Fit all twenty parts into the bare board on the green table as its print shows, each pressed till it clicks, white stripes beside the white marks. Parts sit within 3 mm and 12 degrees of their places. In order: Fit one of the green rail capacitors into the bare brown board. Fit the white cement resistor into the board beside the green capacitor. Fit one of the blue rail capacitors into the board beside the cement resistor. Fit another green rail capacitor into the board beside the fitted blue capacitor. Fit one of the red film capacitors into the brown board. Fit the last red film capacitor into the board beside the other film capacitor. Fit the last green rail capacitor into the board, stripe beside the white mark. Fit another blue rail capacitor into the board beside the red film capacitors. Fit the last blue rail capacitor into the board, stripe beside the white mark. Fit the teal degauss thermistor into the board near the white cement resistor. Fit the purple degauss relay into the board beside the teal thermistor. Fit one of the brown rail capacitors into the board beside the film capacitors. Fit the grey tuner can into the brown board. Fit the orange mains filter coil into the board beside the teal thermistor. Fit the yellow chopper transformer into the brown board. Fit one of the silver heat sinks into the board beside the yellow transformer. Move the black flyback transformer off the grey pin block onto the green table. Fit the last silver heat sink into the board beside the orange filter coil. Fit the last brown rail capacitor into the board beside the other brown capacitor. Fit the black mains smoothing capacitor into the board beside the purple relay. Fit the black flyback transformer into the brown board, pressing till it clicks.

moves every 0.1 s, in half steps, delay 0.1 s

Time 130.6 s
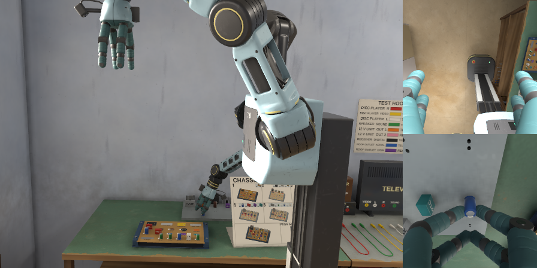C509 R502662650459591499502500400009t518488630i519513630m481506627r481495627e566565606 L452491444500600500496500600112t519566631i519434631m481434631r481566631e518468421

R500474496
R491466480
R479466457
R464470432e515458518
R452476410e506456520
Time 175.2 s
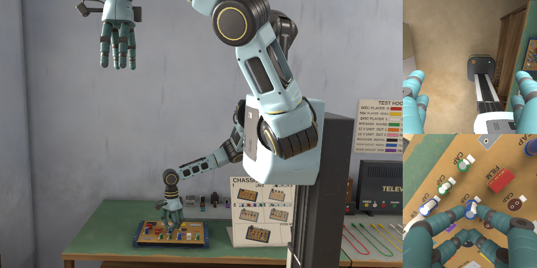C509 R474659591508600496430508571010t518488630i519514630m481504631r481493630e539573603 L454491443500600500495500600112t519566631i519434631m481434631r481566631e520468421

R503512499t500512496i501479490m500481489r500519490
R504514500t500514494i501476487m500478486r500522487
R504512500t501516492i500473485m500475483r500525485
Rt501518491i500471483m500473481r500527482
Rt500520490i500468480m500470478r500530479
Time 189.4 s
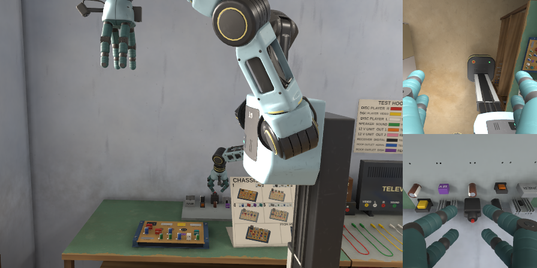C509 R527641671499588548400499498031t518477631i519524631m481524631r481476631e581565597 L454491443500600500495500600112t519566631i519434631m481434631r481566631e519468421

R563576501
R545560499504500500500
R527538498
hold
hold
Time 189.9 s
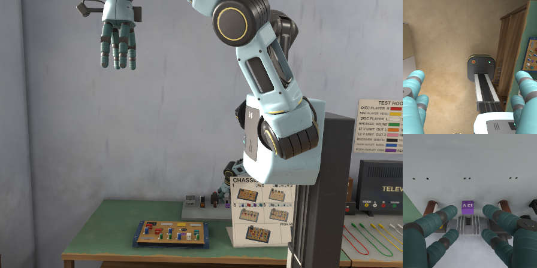C509 R539656672499586551400500498031t518477631i519524631m481524631r481476631e582570593 L454491443500600500495500600112t519566631i519434631m481434631r481566631e519468421

hold
hold
R501500510
R501502524
R501504540
R502506550
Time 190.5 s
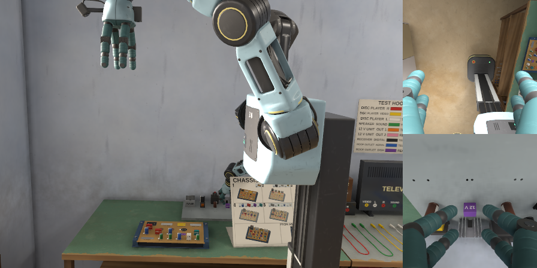C509 R540657673499586551400500498031t518477631i519524631m481524631r481476631e580570594 L454491443500600500495500600112t519566631i519434631m481434631r481566631e519468421

R501514548
R502522539
R501524524
R503524511
hold
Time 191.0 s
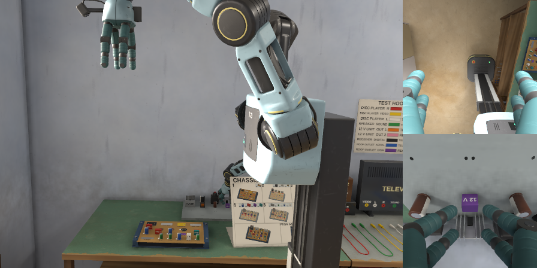C509 R540660682499586551400500498031t518477631i519524631m481524631r481476631e572571599 L454491444500600500495500600112t519566631i519434631m481434631r481566631e519468421

hold
hold
Rt500504501i500495500m500496500r500505500
hold
Rt500504500i500495500m500496500
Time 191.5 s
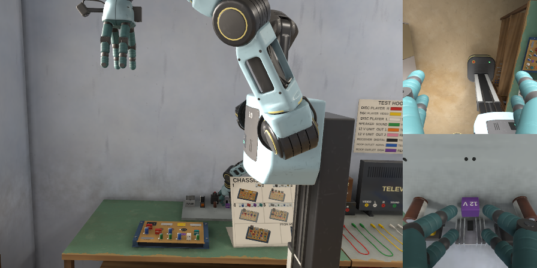C509 R540663683499586551400500498030t518477631i519523631m481523631r481477631e570572599 L454491443500600500495500600112t519566631i519434631m481434631r481566631e519468421

Rt500504500i500496500m500496500r500504500
Rt500505499i500494498m500495499r500505499
Rt500512496i500482493m500483494r500517494
Rt500519491i500471485m500472486r500528486
Rt500529483i500458471m500463474r500537473
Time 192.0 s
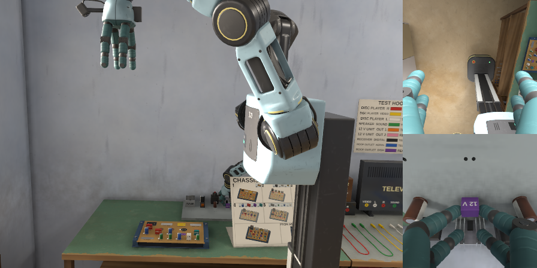C509 R540663683499586551400500498018t518483631i519517631m481514630r481487630e570572599 L454491443500600500495500600112t519566631i519434631m481434631r481566631e519468421

Rt500533478i500453461m500466470r500534469
Ri500453460
Rt501533479i500451459m500465470r500534470
hold
hold
